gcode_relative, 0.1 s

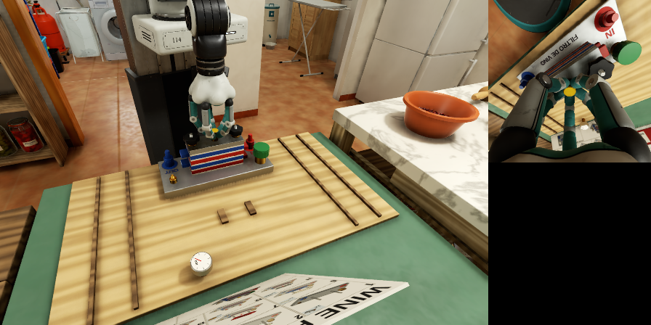R 442 -101 144, 1 0 -100, 97 -24 1, 13, tips 0 -14 145, 14 -4 145, 8 12 145, -9 12 146, -14 -4 145. Base. Camera 914 -370 481, -61 48 -63, 60 80 3

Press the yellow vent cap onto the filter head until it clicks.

G91 G1 X0.8 Y-0.1 Z4.9 A0.0 B0.0 C0.0 S0.0
M100 (thumb) 0.0 -6.3 4.1
M100 (index) 8.0 -3.2 7.1
M100 (middle) 5.0 5.9 7.1
M100 (ring) -5.1 6.0 7.1
M100 (little) -8.2 -2.1 7.1
